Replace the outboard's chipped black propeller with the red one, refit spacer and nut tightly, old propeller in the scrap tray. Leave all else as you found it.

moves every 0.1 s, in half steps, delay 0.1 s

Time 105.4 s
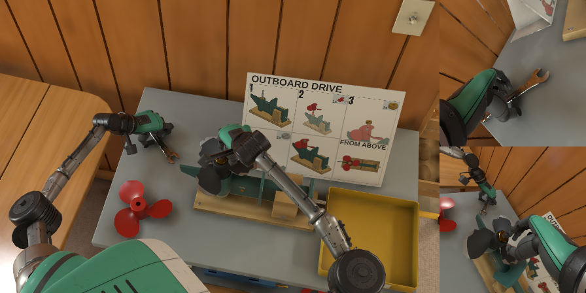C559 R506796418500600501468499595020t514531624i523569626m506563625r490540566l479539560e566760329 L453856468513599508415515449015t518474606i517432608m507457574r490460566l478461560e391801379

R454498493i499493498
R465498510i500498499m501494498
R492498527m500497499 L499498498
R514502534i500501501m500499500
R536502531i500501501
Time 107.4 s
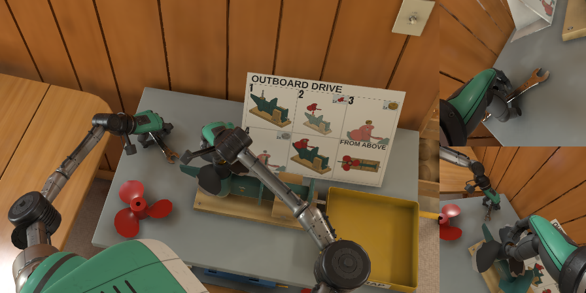C559 R497796421500600500467500594018t515530624i524563625m506563625r490540566l479539560e560760334 L453856468513599508415515449015t518474606i517432608m507457574r490460566l478461560e391801379

R555498508t496502500m500501500
R553500502t491506499
R523504494t495508499
R492502489t500502500
R482498488t501500500
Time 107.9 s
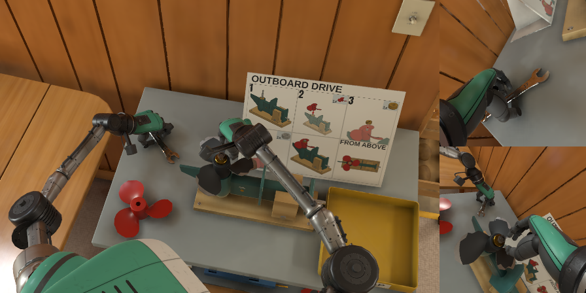C559 R507797423500600500467499595018t514530624i523563626m506564625r490540566l479539560e564761331 L453856468513599508415515449015t518474606i517432608m507457574r490460566l478461560e391801379

hold
hold
hold
hold
hold
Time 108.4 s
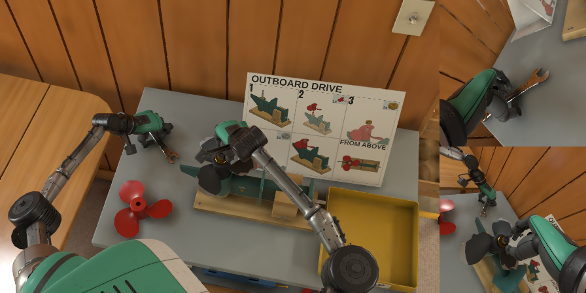C559 R505796421500600501467499595018t515531624i523563626m506564625r490540566l479539560e564760331 L453856468513599508415515449015t518474606i517432608m507457574r490460566l478461560e391801379

R497498500
L498500501
hold
hold
hold
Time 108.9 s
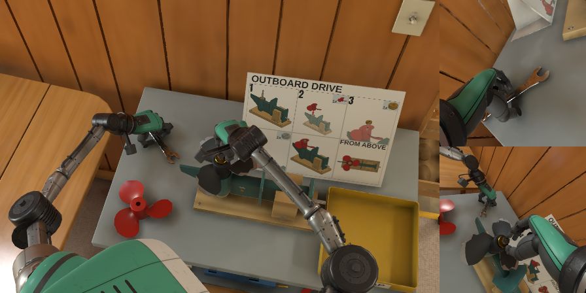C559 R505796421500600500467500595018t515531624i523563626m506564625r490540566l479539560e564760331 L453856468513599508415515449015t518474606i517432608m507457574r490460566l478461560e391801379

R491498494t500494500i500506500m500505500
R484500491t500489500i500511500m500511500
R484502491t500489500i500511500
R489504495
R496506498i500502500
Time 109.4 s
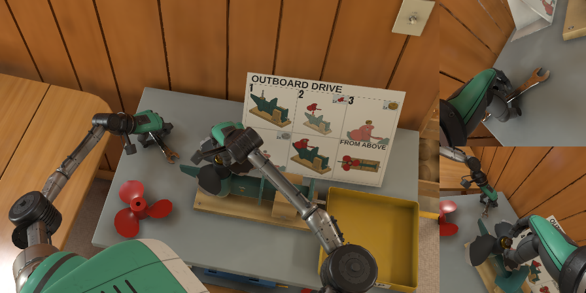C559 R502797420500600501467499595039t515520625i524574626m506574625r490540566l479539560e564760332 L453856468513599508415515449015t518474606i517432608m507457574r490460566l478461560e391801379

R499508498
R500510500
R500508500
R500508500
R500506500
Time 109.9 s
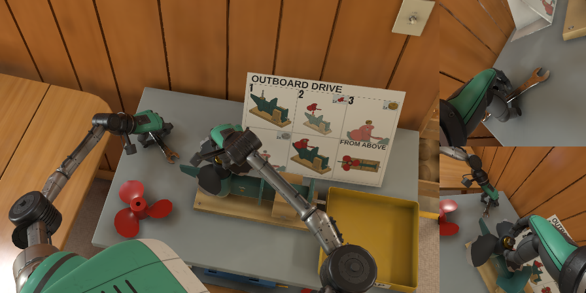C559 R502799420500600500467500595041t514519624i524575626m506575625r490540566l479539560e564761332 L453856468513599508415515449015t518474606i517432608m507457574r490460566l478461560e391801379

R500504500
hold
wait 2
Rt501506500i500494500m500495500
hold
Rt500506500i500494500
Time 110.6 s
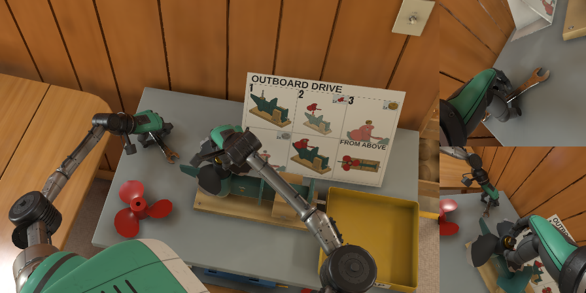C559 R502800420500600500467500595039t515520624i524573626m506574625r490540566l479539560e564762332 L453856468513599508415515449015t518474606i517432608m507457574r490460566l478461560e391801379

Rt500505500i500494500m500495500
Rt500504500i500494500
Rt500501500i500494500m500495500
Rt500499499i500499499m500495500
Rm500495500
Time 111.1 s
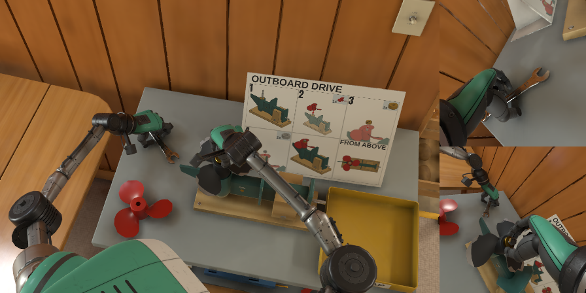C559 R502800420500600500467500595025t515526625i524565626m506566625r490540566l479539560e564762332 L453856468513599508415515449015t518474606i517432608m507457574r490460566l478461560e391801379

Rm500495500
Rm500501500
Rt501506499i500498500m500499499r500500499l500500499
Rt501509499i500497500m500497499r500500497l501500497
Rm500496499
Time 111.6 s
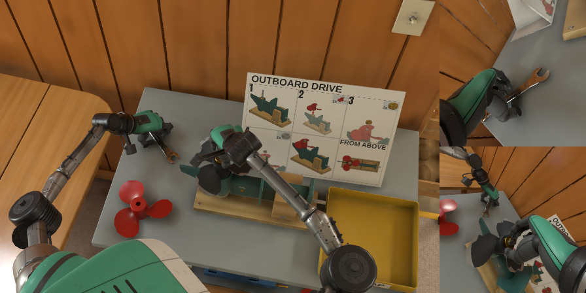C559 R502800420500600500467500595023t515525624i524564625m506563625r490540566l478539559e564762332 L453856468513599508415515449015t518474606i517432608m507457574r490460566l478461560e391801379

Rt500508499i499496499m500496498r500500497
Rt501510498i499495499m499495498r500500497l501500497
Ri499494498
Rt501512497i499493498m500493498r500500497
Rt501513497i499493498r500500497l500500498
Ri499493498l500500498
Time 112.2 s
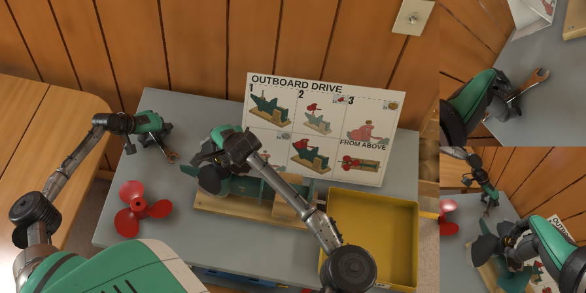C559 R502800420500600500467500595021t515526624i524563625m506561625r490540561l479539555e564762332 L453856468513599508415515449015t518474606i517432608m507457574r490460566l478461560e391801379

R499500498t501514497r500501497l500501498
hold
Ri499492498l500501499
Rt501515496m499493497r500501499l500501499
hold
Rt502517495i498491497m499492496r499501499l500501499
Rr499501499
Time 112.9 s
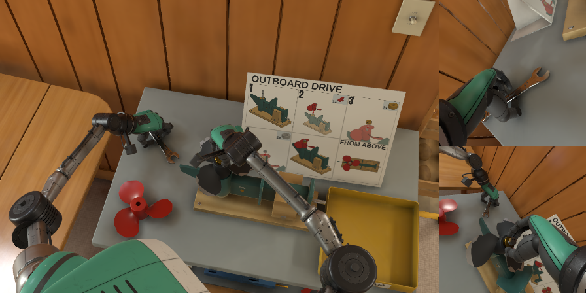C559 R502800420500600501467500595021t515527624i524563625m506561625r490541557l478541551e564762332 L453856468513599508415515449015t518474606i517432608m507457574r490460566l478461560e391801379

R500498500m500492497r500502499
R500496500
R499492498
R499490498
R499490498
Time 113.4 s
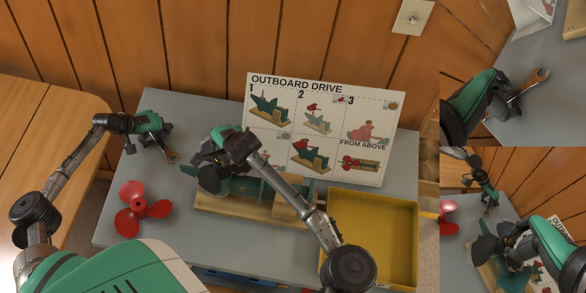C559 R502799420500600500467500595020t515527624i523563625m506561625r490543556l478542551e564762332 L453856468513599508415515449015t518474606i517432608m507457574r490460566l478461560e391801379

R500490500
R500488500
R499486498
R499484498
R499484498e497486502
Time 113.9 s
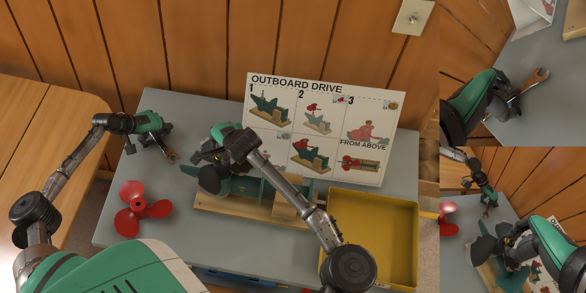C559 R502796420500600501467500595020t515527624i523563625m506561625r490543556l478542551e563761332 L453856468513599508415515449015t518474606i517432608m507457574r490460566l478461560e391801379

R500480500
R499478498
R499474498
R500474500
R500480500
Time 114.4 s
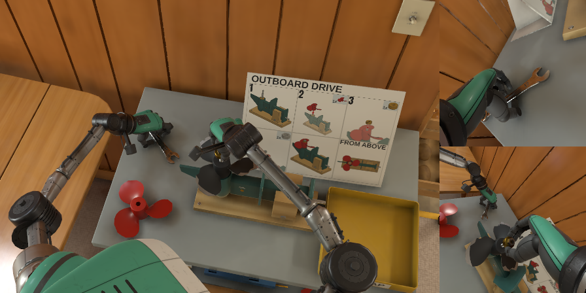C559 R502791420500600501467499595020t515527624i523563625m506561625r490543556l478542551e563758332 L453856468513599508415515449015t518474606i517432608m507457574r490460566l478461560e391801379

R500488500
hold
Rt501517496m500493497
R502498499
hold
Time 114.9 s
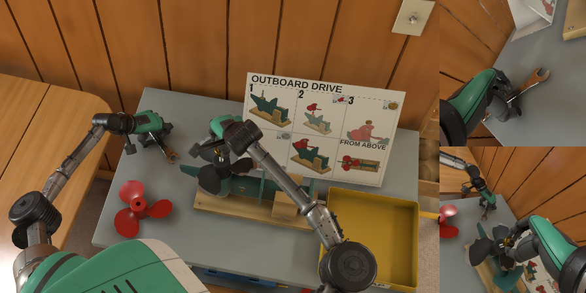C559 R502789420500600500467500594021t515527624i523563625m506561625r490543556l478542551e563757332 L453856468513599508415515449015t518474606i517432608m507457574r490460566l478461560e391801379

hold
R500498483500502500500
R502496462500504500500
R505494438500508500500
R505492421500510500500e541490461
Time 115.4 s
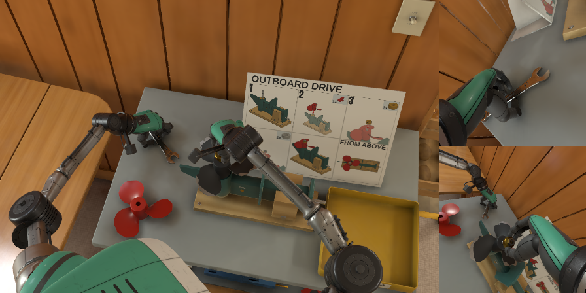C559 R502789415500600501469499595021t515527624i523563625m506561625r490543556l478542551e565757330 L453856468513599508415515449015t518474606i517432608m507457574r490460566l478461560e391801379

R507492405500512500500e548484449
R506494393498514501500
R507500388497514500500
R509512391497514500500
R508542407497514500500
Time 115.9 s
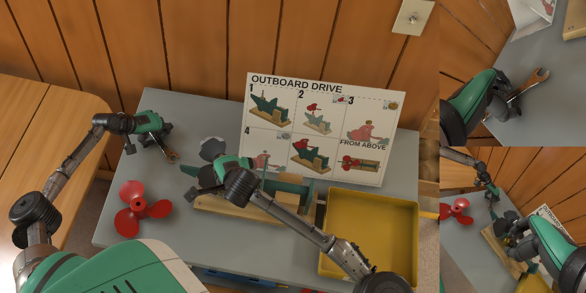C559 R504788390500600501480499598021t515527624i523563625m506561625r490543556l478542551e577754317 L453856468513599508415515449015t518474606i517432608m507457574r490460566l478461560e391801379

R507572429497514500500e525518466
R504596461497514500500
R502608486497512500500
R500614500497508500500
R499612506
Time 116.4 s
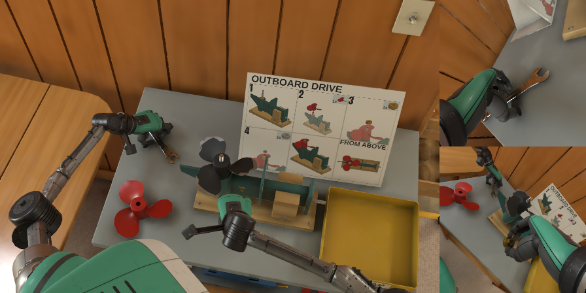C559 R505810378500600500492500600021t515527624i523563625m506561625r490543556l478542551e582761311 L453856468513599508415515449015t518474606i517432608m507457574r490460566l478461560e392801379

R502610506e496550505
R502608506e496544505
R502598506t500517495e493544505
R500588507e492546503
R500572507503500500500e492536503
